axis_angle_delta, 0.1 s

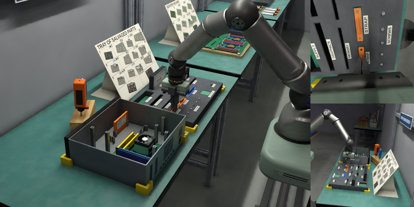R 540 -10 62, 0 0 -100, -100 2 0, 2. Base. Camera 92 1221 800, 35 -80 -49, -91 -42 3

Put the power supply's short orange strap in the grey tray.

position: 0.0 0.0 -0.5; gripper: 0.0
base: 0.0 0.0 0.0
